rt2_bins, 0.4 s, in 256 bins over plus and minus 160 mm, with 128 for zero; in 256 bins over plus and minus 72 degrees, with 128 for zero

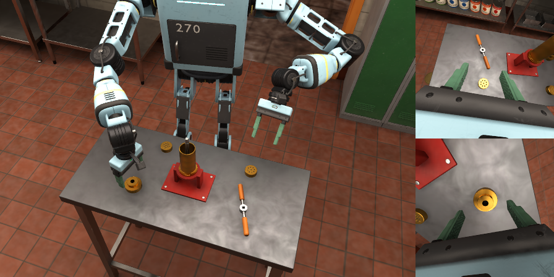R 609 -177 72, -1 0 -100, 90 -43 -1, 88. L 486 270 197, 71 -22 -67, -29 -96 0, 66. Base. Camera 1328 171 1140, -65 -7 -76, -13 99 1

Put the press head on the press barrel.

0 129 127 121 128 128 128 50 128 128 128 128 128 128 102 128 128 128
